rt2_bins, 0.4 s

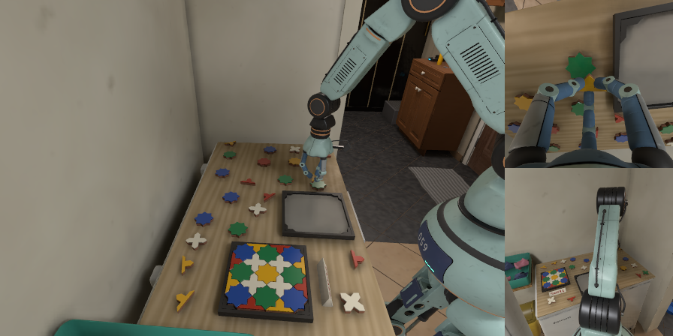R 375 -266 68, 0 -1 -100, 63 78 0, 14, tips 0 -15 147, 14 9 147, -11 7 146. Base. Camera 513 549 591, 8 -85 -52, -100 -8 -1

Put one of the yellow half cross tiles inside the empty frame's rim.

0 163 192 128 128 128 141 255 128 128 128 128 128 128 128 128 128 128 128 128
